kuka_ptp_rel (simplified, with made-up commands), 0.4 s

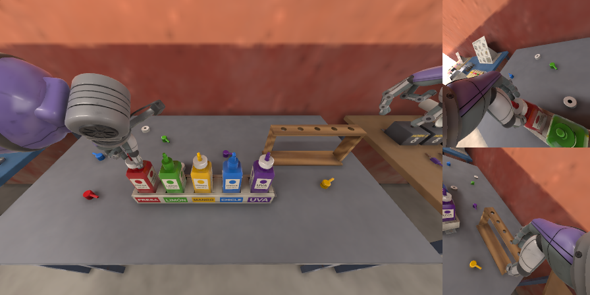R joints 132 83 -84 88 106 -76 -24, 489 -442 288, 0 0 -100, 87 49 0, 46, tips 15 16 124, 24 77 125, 6 77 125, -10 40 66. L joints 141 55 -113 133 68 -101 128, 436 239 183, 0 -1 -100, -60 -80 1, 43, tips 15 -17 124, 23 -76 125, 6 -76 125, -10 -40 66. Torso joints 405. Base. Head 0 45. Camera 177 0 487, 71 0 -71, 0 -100 0

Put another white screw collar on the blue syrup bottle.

R: PTP_REL {A1 6.72, A2 -0.06, A3 -7.27, A4 -0.01, A5 0.71, A6 0.47, A7 -0.08}
L: PTP_REL {A1 4.35, A2 -8.74, A3 -6.23, A4 -9.35, A5 15.23, A6 -1.91, A7 22.01}
L: GRIP(32.5)
L: SET_thumb({thumb_x 0.2, thumb_y -6.2, thumb_z 0.0})
L: SET_index({index_x -0.7, index_y 4.7, index_z 0.0})
L: SET_middle({middle_x 0.0, middle_y 6.5, middle_z -0.1})
